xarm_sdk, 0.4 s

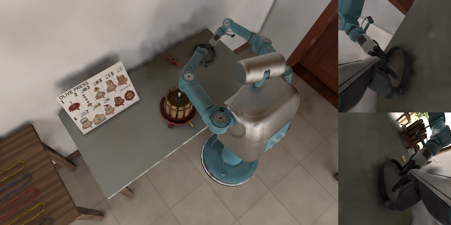R 678 -245 766, 34 9 -94, -25 97 0, 19, tips 15 21 125, 15 67 125, 6 44 74. L 646 -117 764, 33 9 -94, -26 97 0, 18, tips 15 -23 125, 15 -68 125, 7 -43 75. Base. Camera -80 728 2107, 34 -27 -90, -61 -80 1
right.set_servo_cartesian([678.2, -244.6, 766.1, -179.9, 20.3, -165.5])
right.set_gripper_position(170)
right.move_thumb(14.9, 21.2, 125.3)
right.move_index(15.2, 67.0, 125.2)
right.move_middle(6.3, 43.8, 74.3)
left.set_servo_cartesian([646.3, -117.0, 764.3, 179.8, 19.8, -165.2])
left.set_gripper_position(159)
left.move_thumb(15.3, -22.5, 124.9)
left.move_index(15.3, -67.6, 125.0)
left.move_middle(6.6, -43.3, 74.6)
base.move(0.0, 0.0, 0.0)

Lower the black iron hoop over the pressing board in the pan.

right.set_servo_cartesian([676.8, -242.3, 805.7, -180.0, 20.4, -165.4])
right.set_gripper_position(23)
right.move_thumb(15.0, 33.4, 123.3)
right.move_index(14.9, 67.3, 125.2)
right.move_middle(6.3, 43.8, 74.7)
left.set_servo_cartesian([645.6, -118.4, 804.9, 180.0, 20.0, -165.2])
left.set_gripper_position(26)
left.move_thumb(15.3, -34.7, 122.9)
left.move_index(15.1, -67.0, 125.2)
left.move_middle(6.6, -43.3, 74.7)
base.move(-0.1, 0.1, 0.0)
